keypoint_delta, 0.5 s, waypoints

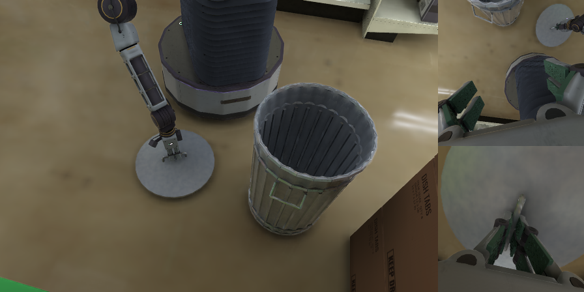R -176 1195 753, 10 99 -12, -27 14 95, 9. L 238 525 925, 0 100 0, -97 0 -22, 112. Camera 1272, 1 83 56, 100 -1 0

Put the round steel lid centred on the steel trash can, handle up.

R521297490499500508503498491 L500500501500500499500500499
